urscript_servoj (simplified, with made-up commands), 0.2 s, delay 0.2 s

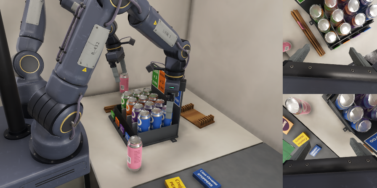R joints -21 27 -23 100 -12 55 -126, 462 -220 1040, 0 0 -100, 73 69 0, 110. L joints 5 23 23 111 -30 45 -9, 444 116 1054, 17 -18 -97, -71 -71 0, 110. Torso joints 590. Base. Camera -62 -770 1467, 52 73 -45, 83 -56 4
right: servoj([-0.3621, 0.4791, -0.3983, 1.7413, -0.2048, 0.9651, -2.2071])
right: rq_move(1)
left: servoj([0.0790, 0.3976, 0.4044, 1.9310, -0.5243, 0.7911, -0.1656])
left: rq_move(1)
set_torso([0.590])
set_base([0.000, 0.000, 0.0000])

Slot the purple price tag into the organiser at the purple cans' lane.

halt
